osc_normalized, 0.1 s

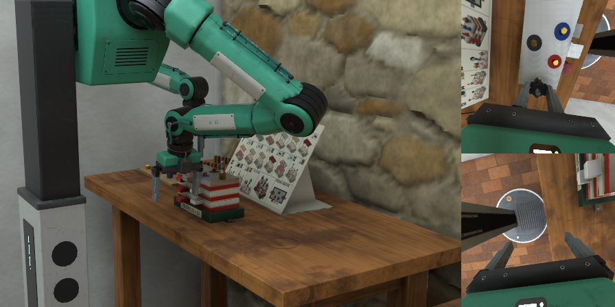R 198 -65 946, -1 19 -98, 100 0 -1, 110. L 398 193 984, 0 0 -100, -100 -1 0, 34. Base. Camera -639 -1700 1457, 51 83 -21, 85 -53 0

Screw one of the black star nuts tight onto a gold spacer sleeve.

[0.000, 0.000, 0.000, 0.000, 0.000, 0.000, -1.00, 0.000, 0.000, 0.000, 0.000, 0.004, -0.331, 0.57, 0.000, 0.000, 0.000]
